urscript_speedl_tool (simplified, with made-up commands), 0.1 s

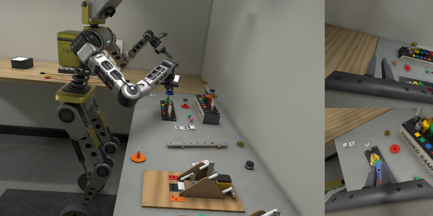R 86 407 1302, 16 77 62, 97 0 -24, 14. L 87 282 1648, 78 62 5, 6 0 -100, 17. Base. Camera 535, 4 37 93, 99 -10 0

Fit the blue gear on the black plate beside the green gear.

right: speedl(in_tool([-0.006, 0.002, 0.017, 0.00, 0.00, 0.00]), a=5)
right: rq_move(255)
left: speedl(in_tool([0.000, 0.000, 0.000, 0.00, 0.00, 0.00]), a=5)
left: rq_move(216)
set_base([0.000, 0.000, 0.00])
